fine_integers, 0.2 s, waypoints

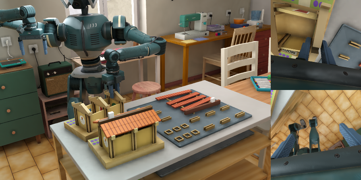R 350 -225 355, 0 0 -100, 0 -100 0, 110. L 463 197 146, 0 0 -100, -68 73 0, 25. Base. Camera 1804 352 718, -93 -3 -38, -2 100 -4
35048,-22473,35538,-31415,-1,6,11000,46279,19729,14569,11543,-29212,-70,2545,0,0,0

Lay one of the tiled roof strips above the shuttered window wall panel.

35037,-22485,35541,-31414,-2,3,11000,46264,19870,17869,11670,-29161,-70,4545,-1,2,0
